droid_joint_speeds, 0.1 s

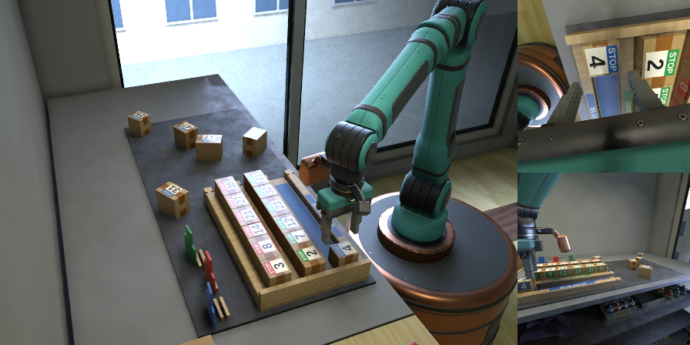R joints -50 3 103 0 73 115, 453 481 112, 0 0 -100, 91 42 0, 66. Camera 676 1324 852, -4 -83 -56, -100 5 0

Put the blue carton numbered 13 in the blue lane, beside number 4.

[0.40, -0.21, 0.23, 0.00, -0.02, -1.46, 0.40]
